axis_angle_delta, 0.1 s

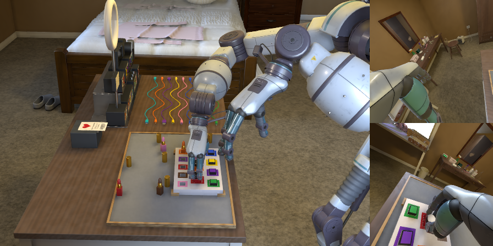R 681 -156 66, -1 0 -100, 63 77 0, 20, tips 21 36 153, 34 76 155, 9 79 154. L 749 258 432, 0 0 -100, -94 -34 0, 119, tips 22 14 152, 30 -130 154, 6 -130 154. Camera 1245 1067 962, -34 -82 -46, -93 38 2

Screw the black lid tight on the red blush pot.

right position: 0.1 -0.1 -0.2; rotation: 0.00 0.00 -1.00 10.0; gripper: 0.5; thumb: 0.1 1.6 -0.4; index: -0.1 -0.7 -0.2; middle: 0.0 -0.9 -0.4
left position: 0.0 0.0 0.0
